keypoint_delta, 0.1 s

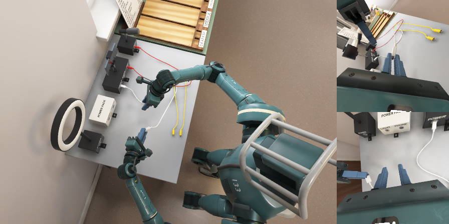R -60 1010 388, -43 88 -19, 2 22 97, 30. L -61 1039 264, 27 39 88, 38 79 -47, 9. Base. Camera 1985, 5 94 33, 100 -5 0

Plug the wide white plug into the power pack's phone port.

R506479471513492476506500473 L479496505508478507520489496 B500500500
